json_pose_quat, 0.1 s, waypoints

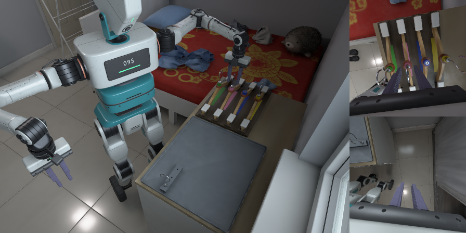R 398 -403 1028, 0 0 -100, 17 -99 0, 26. L 225 580 942, 0 0 -100, 92 38 0, 44. Base. Camera 988 -308 1772, -60 38 -70, 55 84 -2
{"right": {"position": [0.398, -0.403, 1.028], "rotation": [0.001, -0.996, -0.086, 0.001], "gripper": 0.026}, "left": {"position": [0.225, 0.580, 0.942], "rotation": [0.001, 0.555, 0.832, 0.001], "gripper": 0.044}, "base": [0.000, 0.000, 0.000]}

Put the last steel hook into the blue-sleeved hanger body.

{"right": {"position": [0.397, -0.405, 1.029], "rotation": [0.000, -0.996, -0.090, 0.000]}, "left": {"position": [0.225, 0.580, 0.971], "rotation": [0.001, 0.556, 0.831, 0.000]}, "base": [0.000, 0.000, -0.001]}
